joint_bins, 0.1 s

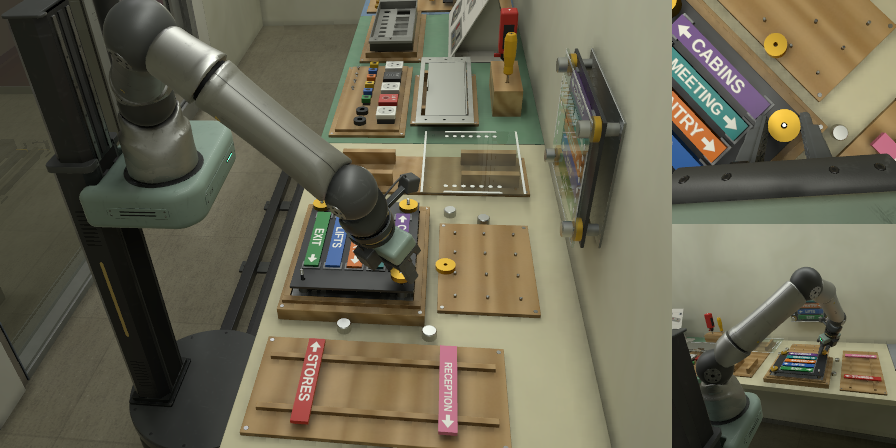R joints 65 50 39 93 -5 43 -84, 548 -275 76, 28 33 -90, 77 -64 0, 35. Torso joints 538. Base. Camera 606 -1113 786, -15 79 -59, 99 14 -7

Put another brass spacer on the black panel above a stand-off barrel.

128 129 127 128 128 127 128 57 128 128 128 128
